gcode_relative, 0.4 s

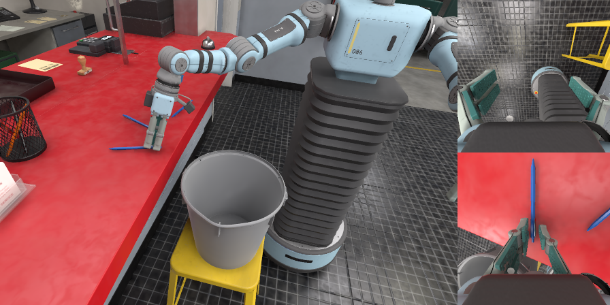R 500 -594 953, 29 -20 -94, -91 -35 -21, 19. L 550 214 994, 0 0 -100, 0 -100 0, 120. Camera 1061 -282 1403, -78 -13 -61, -22 97 7

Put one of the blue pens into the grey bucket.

T1 G91 G1 X-0.2 Y0.1 Z-0.1 A-0.2 B0.3 C0.0 S14.0
T2 G91 G1 X0.1 Y-0.2 Z-0.5
